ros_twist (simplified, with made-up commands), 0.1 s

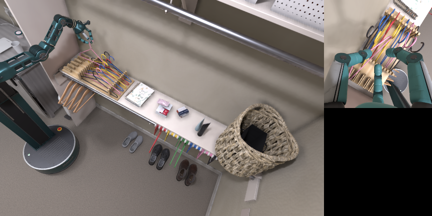R 175 696 1343, 42 27 -86, 22 -96 -19, 36, tips 0 -24 153, 24 14 152, -23 14 153. Base. Camera 1224 -58 2320, -21 51 -83, 82 56 14

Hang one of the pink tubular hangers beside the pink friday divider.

twist: {linear: {x: -0.167, y: -0.006, z: -0.137}, angular: {x: 0.35, y: -0.01, z: 0.19}}
gripper: {position: 0.036}
thumb: {thumb_x: 0.000, thumb_y: 0.000, thumb_z: 0.000}
index: {index_x: 0.000, index_y: 0.000, index_z: 0.000}
middle: {middle_x: 0.000, middle_y: 0.000, middle_z: 0.000}
cmd_vel: {linear: {x: 0.000, y: 0.000}, angular: {z: 0.00}}
